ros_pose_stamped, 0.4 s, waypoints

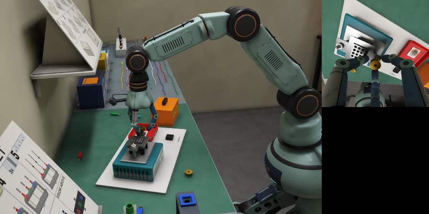R 543 17 943, 1 0 -100, -39 -92 0, 36, tips 0 -26 146, 23 13 146, -23 12 146. Base. Camera 558 987 1469, -8 -90 -42, -99 11 -4
pose: {position: {x: 0.5430, y: 0.0171, z: 0.9432}, orientation: {x: 0.980, y: -0.199, z: 0.004, w: 0.001}}
gripper: {position: 0.0357}
thumb: {thumb_x: 0.0000, thumb_y: -0.0260, thumb_z: 0.1461}
index: {index_x: 0.0227, index_y: 0.0126, index_z: 0.1463}
middle: {middle_x: -0.0225, middle_y: 0.0120, middle_z: 0.1461}
base: {forward: 0.0000, left: 0.0000, turn_left: 0.000}

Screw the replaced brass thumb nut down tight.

pose: {position: {x: 0.5432, y: 0.0172, z: 0.9434}, orientation: {x: 0.969, y: 0.245, z: 0.003, w: 0.003}}
gripper: {position: 0.0358}
thumb: {thumb_x: 0.0000, thumb_y: -0.0262, thumb_z: 0.1461}
index: {index_x: 0.0230, index_y: 0.0129, index_z: 0.1463}
middle: {middle_x: -0.0228, middle_y: 0.0123, middle_z: 0.1461}
base: {forward: 0.0002, left: 0.0000, turn_left: 0.000}
